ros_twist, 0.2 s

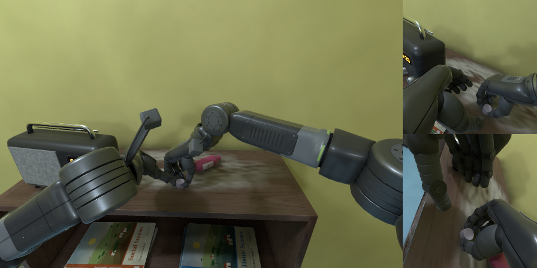R 540 81 15, 0 0 -100, 33 94 0, 17, tips 15 31 124, 21 63 125, 4 61 125, -12 57 122, -28 59 109. L 484 119 92, 57 -45 -68, -67 -74 -7, 62, tips 15 -9 124, 21 -85 126, 4 -86 126, -12 -86 122, -27 -88 109. Camera 107 5 365, 90 4 -43, 4 -100 0

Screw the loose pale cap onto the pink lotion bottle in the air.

right_twist: {linear: {x: 0.000, y: 0.000, z: 0.000}, angular: {x: 0.00, y: 0.00, z: 0.00}}
right_gripper: {position: 0.002}
right_thumb: {thumb_x: 0.000, thumb_y: 0.000, thumb_z: 0.000}
right_index: {index_x: 0.000, index_y: 0.000, index_z: 0.000}
right_middle: {middle_x: 0.000, middle_y: 0.000, middle_z: 0.000}
right_ring: {ring_x: 0.000, ring_y: 0.000, ring_z: 0.000}
right_little: {little_x: 0.000, little_y: 0.000, little_z: 0.000}
left_twist: {linear: {x: 0.000, y: 0.000, z: 0.000}, angular: {x: 0.00, y: 0.00, z: 0.00}}
left_gripper: {position: 0.062}
left_thumb: {thumb_x: 0.000, thumb_y: 0.000, thumb_z: 0.000}
left_index: {index_x: 0.000, index_y: 0.000, index_z: 0.000}
left_middle: {middle_x: 0.000, middle_y: 0.000, middle_z: 0.000}
left_ring: {ring_x: 0.000, ring_y: 0.000, ring_z: 0.000}
left_little: {little_x: 0.000, little_y: 0.000, little_z: 0.000}
